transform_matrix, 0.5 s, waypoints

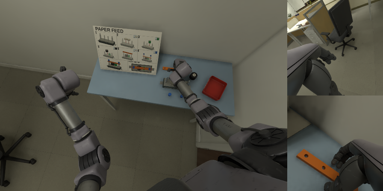R 510 -480 20, 4 -1 -100, 77 -63 4, 43, tips 15 17 125, 23 74 125, 5 74 125, -11 40 66, -27 38 59. L 578 219 239, 14 0 -99, -3 -100 0, 96, tips 15 12 123, 26 -105 124, 5 -106 125, -16 -106 122, -40 -102 103. Base. Camera 205 -27 887, 27 -16 -95, -51 -86 0
right matrix: 0.631 0.774 0.043 0.510 0.775 -0.631 -0.013 -0.480 0.017 0.042 -0.999 0.020; gripper: 0.043; thumb: 0.015 0.017 0.125; index: 0.023 0.074 0.125; middle: 0.005 0.074 0.125; ring: -0.011 0.040 0.066; little: -0.027 0.038 0.059
left matrix: 0.990 -0.035 0.136 0.578 -0.034 -0.999 -0.005 0.219 0.136 0.000 -0.991 0.239; gripper: 0.096; thumb: 0.015 0.012 0.123; index: 0.026 -0.105 0.124; middle: 0.005 -0.106 0.125; ring: -0.016 -0.106 0.122; little: -0.040 -0.102 0.103
base: 0.000 0.000 0.000

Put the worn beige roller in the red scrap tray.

right matrix: 0.505 0.862 -0.053 0.493 0.837 -0.504 -0.216 -0.462 -0.213 0.064 -0.975 0.077; gripper: 0.063; thumb: 0.015 0.008 0.124; index: 0.024 0.086 0.125; middle: 0.005 0.086 0.125
left matrix: 0.990 -0.035 0.136 0.578 -0.035 -0.999 -0.005 0.219 0.136 0.000 -0.991 0.239
